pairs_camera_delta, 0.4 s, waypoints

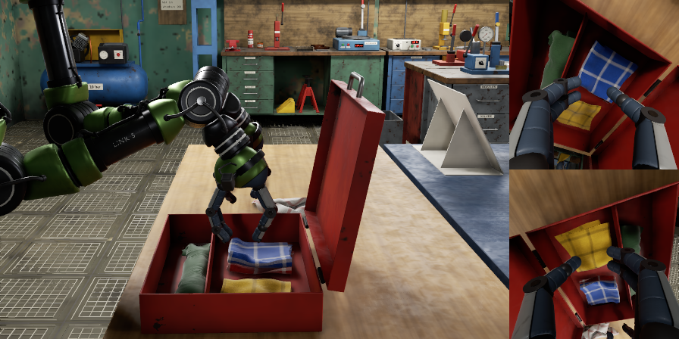R -23 110 1049, 0 96 26, -98 -4 17, 37, tips 0 -28 146, 12 26 147, -12 27 146. L -26 50 1275, 0 96 27, 92 -11 38, 37, tips 0 27 145, 12 -27 147, -12 -26 146. Base. Camera 545, 0 -96 -27

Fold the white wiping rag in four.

R: position x=+1 y=-2 z=+10 rotation rx=+0.0 ry=-2.4 rz=-0.6 grip=-1 thumb thumb_x=+0 thumb_y=+0 thumb_z=+0 index index_x=+0 index_y=+1 index_z=+0 middle middle_x=+0 middle_y=+0 middle_z=+0 | L: position x=+1 y=-1 z=+1 rotation rx=+0.2 ry=+7.5 rz=+1.6 grip=+1 thumb thumb_x=+0 thumb_y=+0 thumb_z=+0 index index_x=+0 index_y=+0 index_z=+0 middle middle_x=+0 middle_y=+0 middle_z=+1 | base forward=+0 left=+0 turn_left=+0.0
